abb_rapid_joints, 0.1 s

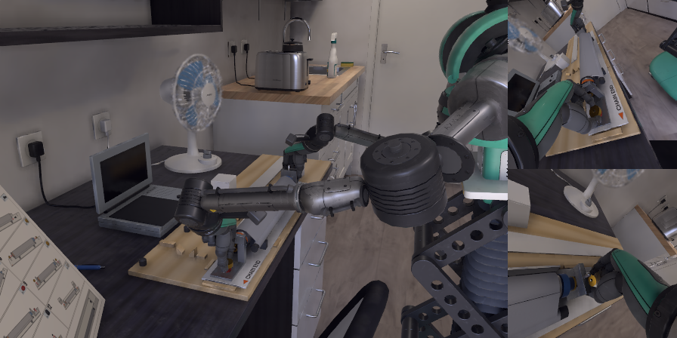R joints 14 14 -21 106 -21 -86 58, 510 -221 46, 8 -8 -99, 79 -61 11, 11, tips 14 30 124, 16 66 125, 7 45 63, -10 43 56, -22 42 51. L joints 51 56 -57 69 115 -68 -86, 503 302 46, 1 -11 -99, -16 98 -11, 11, tips 15 -29 124, 15 -65 125, 7 -45 63, -11 -43 56, -22 -42 51. Torso joints 265. Base. Camera 182 1004 511, 33 -89 -33, -94 -35 0
T_ROB_R: MoveAbsJ [14.1,14.1,-21.0,105.6,-21.0,-85.8,57.8], vmax, fine, tool0;
T_ROB_R: g_MoveTo 10.6;
T_ROB_R: Set_thumb [14.3,29.5,124.0];
T_ROB_R: Set_index [15.9,65.6,125.2];
T_ROB_R: Set_middle [6.8,44.7,63.2];
T_ROB_R: Set_ring [-10.2,43.0,56.0];
T_ROB_R: Set_little [-22.2,41.7,50.7];
T_ROB_L: MoveAbsJ [51.4,55.8,-57.5,69.0,115.2,-68.4,-86.5], vmax, fine, tool0;
T_ROB_L: g_MoveTo 10.9;
T_ROB_L: Set_thumb [15.4,-29.1,124.3];
T_ROB_L: Set_index [15.4,-65.2,125.2];
T_ROB_L: Set_middle [6.9,-44.8,62.8];
T_ROB_L: Set_ring [-10.6,-42.9,55.8];
T_ROB_L: Set_little [-22.0,-41.7,51.2];
Set_torso [265.4];
Set_base [0.0,0.0,0.0];

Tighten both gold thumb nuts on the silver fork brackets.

T_ROB_R: MoveAbsJ [13.3,15.5,-20.8,106.8,-18.9,-84.1,55.6], vmax, fine, tool0;
T_ROB_R: g_MoveTo 0.0;
T_ROB_R: Set_thumb [14.8,30.5,123.5];
T_ROB_R: Set_index [15.9,64.6,124.7];
T_ROB_R: Set_middle [6.8,44.7,63.1];
T_ROB_R: Set_ring [-10.7,42.4,56.7];
T_ROB_R: Set_little [-21.8,41.7,50.6];
T_ROB_L: MoveAbsJ [50.5,57.2,-57.4,71.8,114.9,-65.4,-82.7], vmax, fine, tool0;
T_ROB_L: g_MoveTo 0.0;
T_ROB_L: Set_thumb [15.4,-30.1,123.8];
T_ROB_L: Set_index [15.4,-64.2,124.8];
T_ROB_L: Set_middle [6.9,-44.3,63.5];
T_ROB_L: Set_ring [-10.8,-43.1,55.3];
T_ROB_L: Set_little [-21.5,-41.2,51.6];
Set_base [0.1,0.0,0.0];
